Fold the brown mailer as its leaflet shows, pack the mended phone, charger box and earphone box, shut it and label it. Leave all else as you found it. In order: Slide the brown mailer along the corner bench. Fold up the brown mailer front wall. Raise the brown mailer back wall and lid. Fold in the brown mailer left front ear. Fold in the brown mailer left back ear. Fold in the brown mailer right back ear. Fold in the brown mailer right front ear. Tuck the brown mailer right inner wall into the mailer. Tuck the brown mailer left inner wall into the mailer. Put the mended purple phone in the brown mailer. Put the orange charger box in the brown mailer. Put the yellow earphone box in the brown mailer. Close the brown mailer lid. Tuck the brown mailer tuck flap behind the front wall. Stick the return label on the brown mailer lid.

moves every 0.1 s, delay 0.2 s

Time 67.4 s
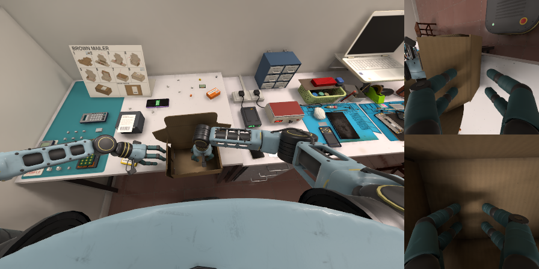C560 R499668316500600500401500489034t519475631i519525631m481525631r481475631e572595296 L454647306564576508424565491048t519532631i519468631m481468631r481532632e377559260

Le503502506
Rr500500501
hold
L500500500500500501500
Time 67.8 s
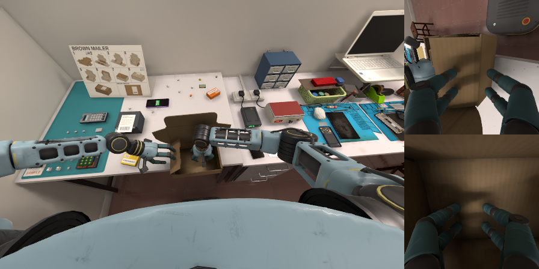C560 R499668316500600500401500489034t519475631i519525631m481525631r481475631e571595296 L461647307562578507422562491048t519532631i519468631m481468631r481532632e379559264

Li500499500
hold
Rr500499500 Li500499500
L502502500500500501500
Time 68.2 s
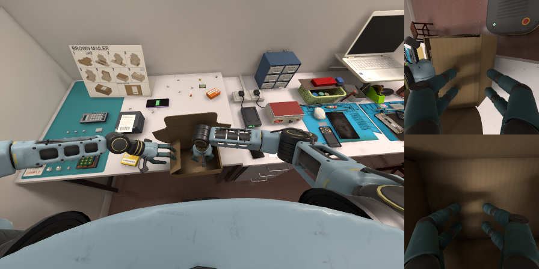C560 R499668316500600500401500489034t519475631i519525631m481525631r481475631e571595296 L461647307561579507422562491048t519532631i519468631m481468631r481532632e379559265

L507507500499500506500e505502510
L512513501498500513500e513504523
L514515501498500518500
L513515502498500522500
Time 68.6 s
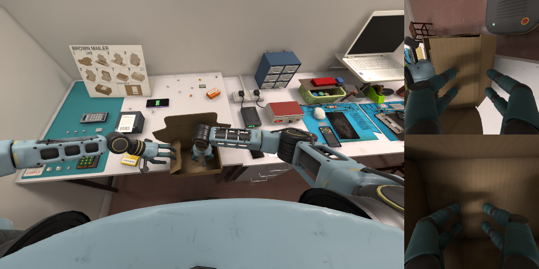C560 R499668316500600500401500489034t519475631i519525631m481525631r481475631e571595297 L462648307560580507421561490049t519532631i519467631m481468631r481532632e380559266

L510513502498500523500
Ri500503501m500502500 L508512502498500525500
L506512502498499525500i500501500m500500501
L505513501498499525500
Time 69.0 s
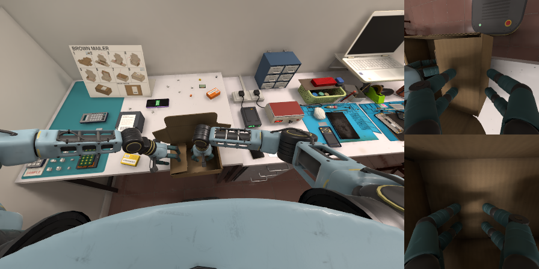C560 R499668316500600500401500489034t519475631i519525631m481525631r481475631e571595296 L465653307539592504408539489049t519532631i519467631m481468631r481532632e388560279

L504517501497499525500
Ri500503502 L502520500497500524500
L501519500498500517500m500499500
Rt500499500m500501501 L499516499t500495500m500500501r500494499
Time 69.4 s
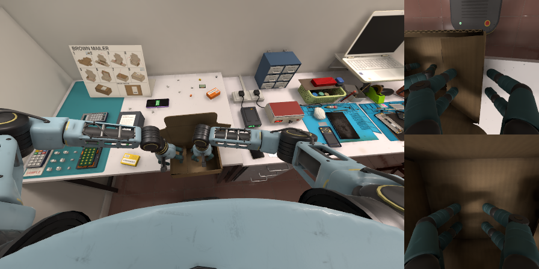C560 R499668316500600500401500489034t519475631i519526631m481525631r481475631e571595296 L466658308512599501401512488049t519532631i519468631m481468631r481532632e400562290

L497511499m500501500
Rm500499500r500498501 L496507499t500495500m500501500r500495500
Ri500503501 L496505500t500495500r500495500
Ri500503501 L497504500t500495500r500495500
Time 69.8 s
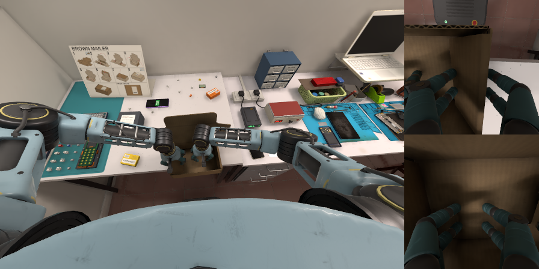C560 R499668315499600500401499489034t519475631i519525631m481526631r481475631e571595296 L465662307501600500401501488045t519529631i519468631m481467632r481528631e404564292

L497503500t500495500r500495500e502497502
L497502499t500495500r500495500e501498501
L497501499t500495500r500495500
L498500500t500495500r500495500
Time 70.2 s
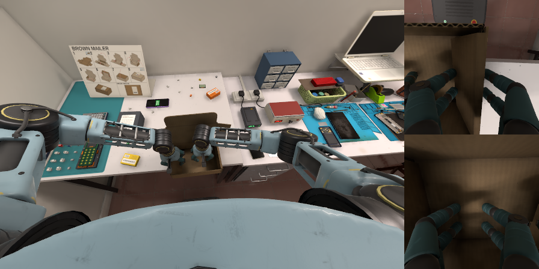C560 R499668315499600500401499489034t519475631i519525631m481525631r481475631e571595296 L464664307501600500401501488039t519523631i519468631m481467631r481523631e404565292

L497500500t500495500r500495500
L497499500t500495500m500501500r500495500
Rm500499500 Lt500495500i500501500m500501500r500495500
Rt500500501 L498499499t500499500i500501500m500501500r500495500
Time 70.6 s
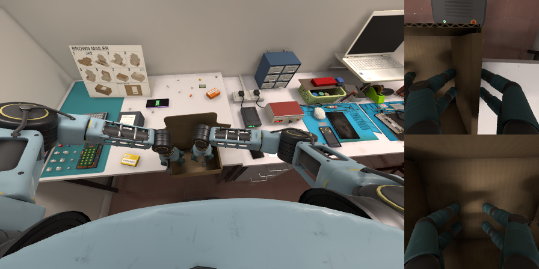C560 R499668315499600500401499489034t519475631i519525631m481525631r481475631e571595296 L463664307501600500401501488033t519516631i519467631m481466631r481517631e403564292

Ri500503501 Lt500501500i500501500m500501500r500495500
Lt500494498i500509499m500510498r500493497
L499500500t500484493i500525494m500525493r500479489
Lt500477488i500538486m500538486r500468479
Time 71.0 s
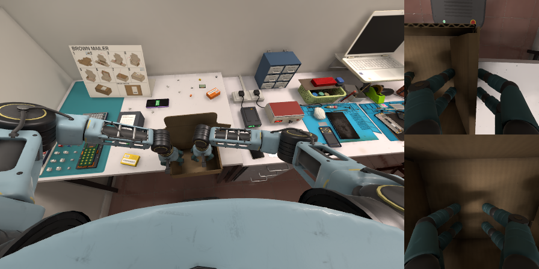C560 R499668315500600500401500489034t519475631i519525631m481525631r481475631e571595296 L463664307501600500401501488033t519514631i519465631m481465632r481513632e403564291

Lt500479488i500533487m500533487r500468478
Rm500499500 Li500529488m500528489
L504497500500500500500i500522491m500521491r500472481
Rt500501500 Li500517493m500517493r500475483
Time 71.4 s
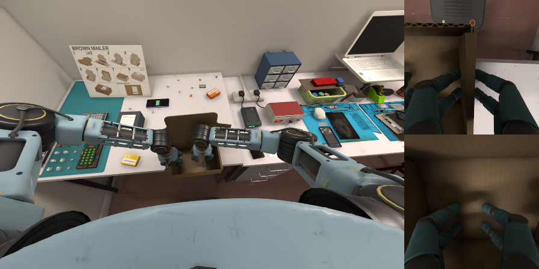C560 R500668315500600500401500489034t519474631i519525631m481525631r481475631e572595296 L462664307500600500401500488010t519507628i519481628m481481628r481507629e403564291

Ri500504501 Lt500486491r500475482
Rt500502499r500501500 L505497501
hold
Ri500505501m500501500
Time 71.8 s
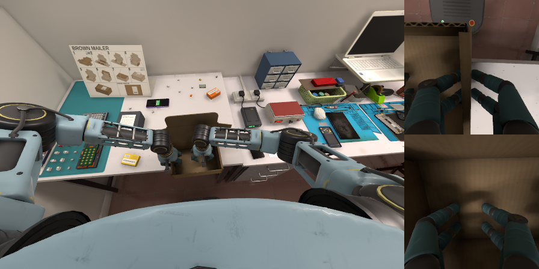C560 R500668315500600500401500489034t519474631i519524631m481524631r481474631e572595296 L462664307500600500401500487004t519504627i519485628m481485628r481504628e404564291

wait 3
Ri500506502m500502501r500502501 L504500500t500490495i500511495m500511496r500481488
Rt500500501 L504502501t500492496i500507497m500506498r500485491
L504505501t500494498i500503499m500503499r500488493
Rr500502501 L503506501t500496498i500502499m500501499r500492495
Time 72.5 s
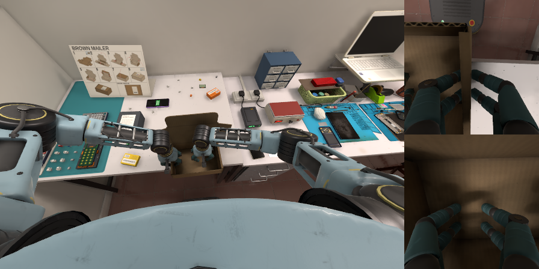C560 R500668315500600500401500489032t519476631i519524631m481524631r481474631e572595296 L462665307500600500401500488004t519505627i519485628m481484628r481504628e404564291

Ri500506502r500502500 L504505501t500499500i500501500m500501500r500497499
Lt500501500i500499500m500499500r500501500
Rm500502501r500503500 L505502501t500503500i500498500m500498500r500503501
Rt499498501 L505499500t500504500i500496500m500496500r500504500
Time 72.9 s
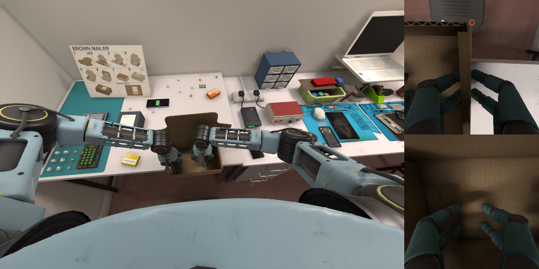C560 R500668316500600501401500489032t519476631i519524631m481525631r481474631e572595297 L462665308500600500401500488006t519506628i519483628m481483628r481505628e404565292

L504497500t500515502i500490502m500490502r500516502
L503494500t500518502i500493502m500493502r500519502
Rt500497500i500506501 L502483500t500515502i500497502m500497502r500515502
L501470500t500505501r500506501
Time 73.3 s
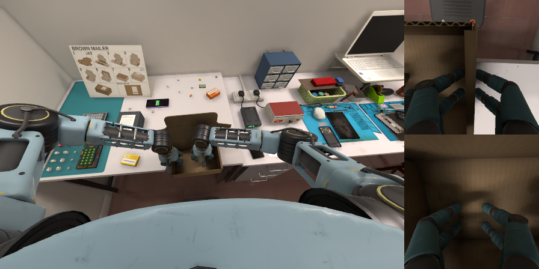C560 R499668316500600500401500489032t518476631i519525631m481525631r481475631e571595296 L463665307500600500401500488023t519517629i519477629m481477629r481516629e404564292

L499460500i500500501m500500501
L496459500
Rt500498501m500501500r500502500 L490463501r500499500e485476492
L485471501
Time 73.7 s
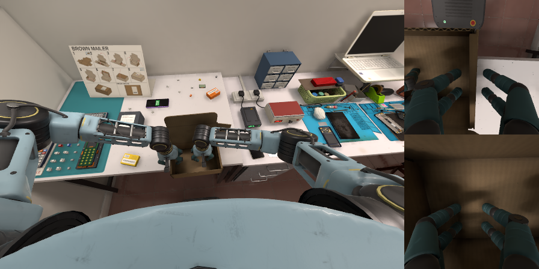C560 R499668316500600501401500489034t518475631i519525631m481525631r481475631e571595296 L463656307500600500401500488034t519526631i519475631m481475631r481526631e400559290

L484486501
L486501500
L492510500
L496514500
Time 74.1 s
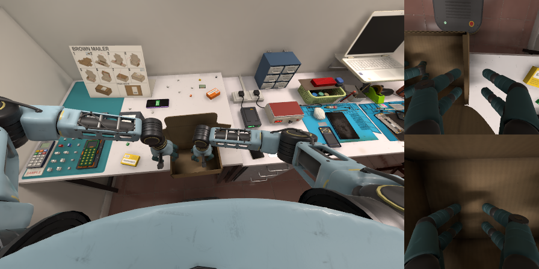C560 R499668316500600500401500489034t518475631i519525631m481525631r481475631e571595296 L459648308500600500401500488034t519525631i519475631m481475631r481525631e395554287

L499514500
Rt500497501 L500514499
L499512499
R501506499t501494500i500509501m500504500r500498500 L499509499i500498501
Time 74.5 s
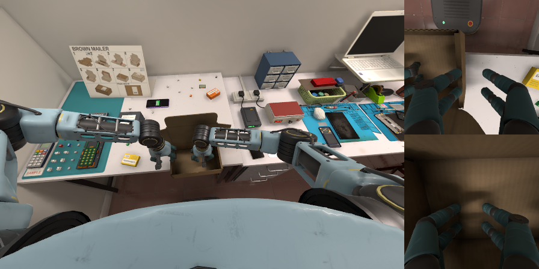C560 R499669316500600500401500489034t518475631i519525631m481525631r481475631e571595296 L457651308501600500401501488033t519525631i519476630m481476630r481525631e395556287

R502498498t501493500 L498498499i500497502m500498502
R502486497500499500500t501490500i500513501m500507500r500494500 L498486499t500507500i500489502m500490502r500507500
R501468493t500478499i500526499m500520500r500480500 L498472500500501502500t500519500i500475501m500475501r500519500
R499451487t500486500i500517499m500516500r500482500e511486510 L498461501500504501500t500527500i500467499m500466499r500528500
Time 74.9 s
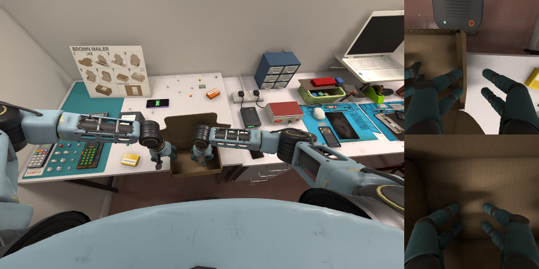C560 R500668315500600500401500489042t519470631i519529631m481528631r481475631e572595296 L457651308501600500401501488034t519526631i519476630m481476630r481525631e395556286

R499445479501500501500t499494500i500506499m500510500r500488500 L495467504500510501500t500521500i500478499m500477499e493481495
R499447473502500500500i500498500m500502500e507488507 L491480508500516501500i500490499m500490499e495486496
R497458466503500500500r500499500e504494503 L488493513500521501500i500498500e497490497
R496471458505500500500t500501500 L486499515500523500500
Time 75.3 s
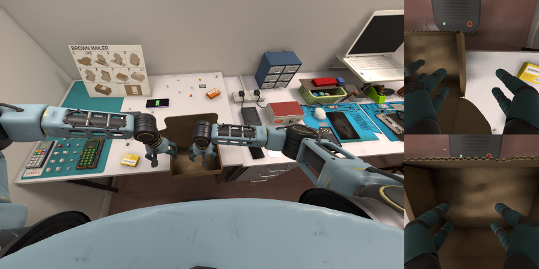C560 R500653311499600501401499488074t519456631i519546631m481543631r481458631e575590298 L456640308500600500400500494090t519552631i519446631m481446631r481551631e392550284

R494485448508500501500i500498500 L485500515500524500500
R494495440510500501500 L486500514500525500500
R494503437510500501500i500499500 L486500514500525500500
R494509441510500501500 L486500514500524500500
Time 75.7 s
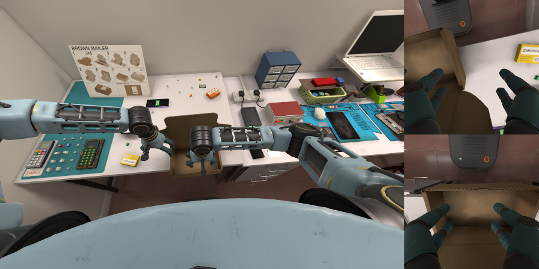C560 R498644297499600508401500488071t518457631i519544631m481543631r481457631e575592297 L452640313500600500402500520092t519554631i519446631m481446631r481554631e391548282

R495520454508500501500 L486500515500524500500
R496532469506500501500 L486500515501524501500
R497545487 L487500515501524501500
R498551501 L486499515501524501500e499497499
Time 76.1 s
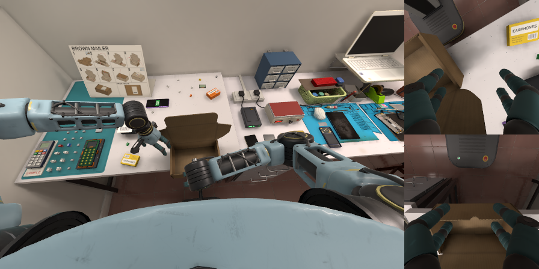C560 R496647281498598518401500488070t518457631i519543631m481543631r481457631e570597294 L447640318501600499410501543092t519554631i519446631m481446631r481554631e390548282

R499540514 L486499515500524500500e499497499
R498523523 L486499515500524500500e500498500
R497508533 L486500515500524500500e501499501
R496502539500501500500 L487500515500524500500
